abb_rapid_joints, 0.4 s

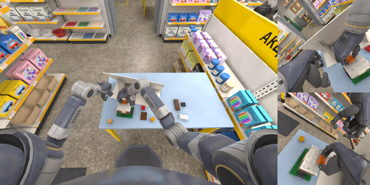R joints -18 28 -16 73 34 -73 -47, 452 102 875, 0 1 -100, 20 98 1, 25, tips 14 28 124, 25 67 125, 6 69 125, -10 43 56, -22 42 51. L joints 71 33 -84 113 26 -76 15, 462 201 953, 1 0 -100, -98 19 -1, 24, tips 17 -20 107, 17 -74 108, 6 -44 74, -9 -41 66, -21 -39 60. Torso joints 663. Base. Head 0 56. Camera 103 1 1513, 56 0 -83, 0 -100 0
T_ROB_R: MoveAbsJ [-17.6,28.1,-16.4,72.9,34.3,-73.4,-46.5], vmax, fine, tool0;
T_ROB_R: g_MoveTo 25.2;
T_ROB_R: Set_thumb [13.8,27.7,124.1];
T_ROB_R: Set_index [24.5,67.3,125.1];
T_ROB_R: Set_middle [6.2,68.7,124.8];
T_ROB_R: Set_ring [-10.4,42.6,56.0];
T_ROB_R: Set_little [-22.0,41.9,51.1];
T_ROB_L: MoveAbsJ [71.2,33.4,-83.9,112.7,26.5,-75.8,15.1], vmax, fine, tool0;
T_ROB_L: g_MoveTo 23.7;
T_ROB_L: Set_thumb [16.7,-20.1,106.7];
T_ROB_L: Set_index [16.5,-73.9,107.8];
T_ROB_L: Set_middle [6.5,-43.9,74.0];
T_ROB_L: Set_ring [-9.5,-40.6,65.6];
T_ROB_L: Set_little [-21.4,-39.1,59.7];
Set_torso [663.4];
Set_base [0.0,0.0,0.0];
Set_head [0.1,56.0];

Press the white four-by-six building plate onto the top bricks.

T_ROB_R: MoveAbsJ [-17.8,27.1,-16.8,72.5,33.6,-71.8,-47.5], vmax, fine, tool0;
T_ROB_R: g_MoveTo 10.5;
T_ROB_R: Set_thumb [18.7,64.2,108.4];
T_ROB_R: Set_index [21.5,49.3,119.1];
T_ROB_R: Set_middle [5.5,52.0,117.5];
T_ROB_R: Set_ring [-10.5,42.9,55.8];
T_ROB_R: Set_little [-21.4,41.1,50.8];
T_ROB_L: MoveAbsJ [70.8,33.6,-83.6,112.4,26.7,-75.8,15.2], vmax, fine, tool0;
T_ROB_L: g_MoveTo 23.6;
T_ROB_L: Set_thumb [16.7,-20.2,106.7];
T_ROB_L: Set_index [16.4,-74.3,107.9];
T_ROB_L: Set_middle [6.5,-43.9,74.1];
T_ROB_L: Set_ring [-9.5,-40.6,64.8];
T_ROB_L: Set_little [-21.2,-39.6,59.2];
